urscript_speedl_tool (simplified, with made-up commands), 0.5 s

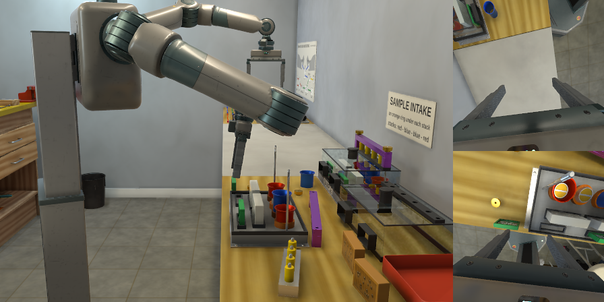R 32 373 1369, -14 99 -1, 2 0 -100, 100. L 168 156 1891, 0 100 0, -100 0 6, 128. Base. Camera 483, 0 22 98, 100 0 0

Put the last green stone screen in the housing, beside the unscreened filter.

right: speedl(in_tool([0.001, -0.091, 0.032, 0.00, 0.02, 0.00]), a=5)
right: rq_move(55)
left: speedl(in_tool([-0.002, 0.001, 0.001, 0.00, 0.00, 0.00]), a=5)
left: rq_move(0)
set_base([0.000, 0.000, 0.000])
